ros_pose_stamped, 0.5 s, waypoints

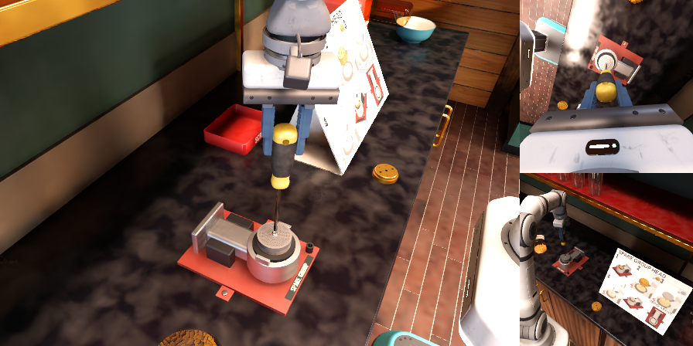R 485 242 1191, 1 2 -100, 85 52 2, 31. Base. Camera 319 640 1506, 34 -68 -65, -88 -47 2
pose: {position: {x: 0.4846, y: 0.2424, z: 1.1909}, orientation: {x: 0.491, y: 0.871, z: 0.011, w: 0.000}}
gripper: {position: 0.0312}
base: {forward: 0.0000, left: 0.0000, turn_left: 0.000}

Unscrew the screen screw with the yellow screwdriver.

pose: {position: {x: 0.4841, y: 0.2424, z: 1.1827}, orientation: {x: 0.582, y: 0.813, z: 0.014, w: 0.000}}
gripper: {position: 0.0003}
base: {forward: -0.0002, left: 0.0000, turn_left: 0.000}
